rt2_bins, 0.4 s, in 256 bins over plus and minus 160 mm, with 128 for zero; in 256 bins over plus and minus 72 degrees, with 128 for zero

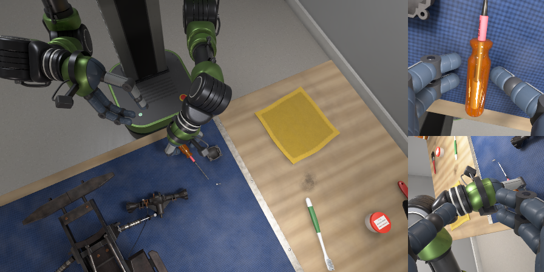R 572 -163 227, 64 53 -56, -16 -63 -76, 40, tips 0 -29 145, 12 28 147, -12 28 147. L 625 -72 16, 0 -1 -100, 21 -98 1, 30, tips 0 23 145, 12 -23 146, -12 -24 146. Camera 847 -165 722, -30 21 -93, 44 90 6

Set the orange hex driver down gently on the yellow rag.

0 128 128 128 128 128 128 175 128 128 128 128 128 128 128 128 128 128 128 128 128 128 128 217 128 123 128 128 132 128 128 131 128
